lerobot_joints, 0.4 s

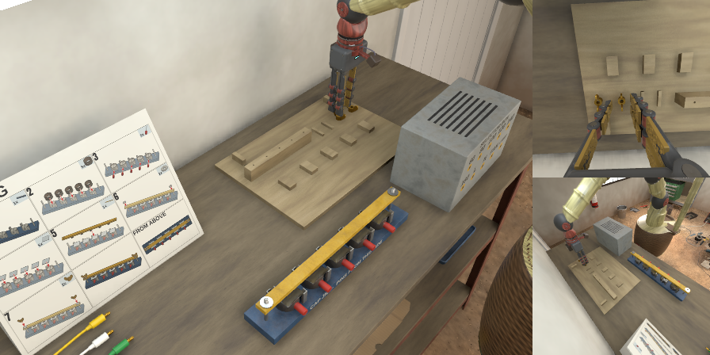R joints -3 36 22 65 0 56 -7, 752 37 915, 1 0 -100, -16 99 0, 36. Torso joints 190. Base. Camera -99 910 1740, 60 -44 -67, -59 -81 0
{"j1.pos": -2.7, "j2.pos": 36.1, "j3.pos": 21.8, "j4.pos": 64.7, "j5.pos": 0.3, "j6.pos": 56.4, "j7.pos": -6.6, "grip.pos": 28, "t1.pos": 190.1, "forward.pos": 0.0, "left.pos": 0.0, "turn_left.pos": 0.0}

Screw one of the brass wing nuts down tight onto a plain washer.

{"j1.pos": -2.8, "j2.pos": 37.1, "j3.pos": 22.0, "j4.pos": 64.3, "j5.pos": 0.3, "j6.pos": 55.8, "j7.pos": -6.5, "grip.pos": 21, "t1.pos": 190.0, "forward.pos": 0.0, "left.pos": 0.1, "turn_left.pos": 0.0}
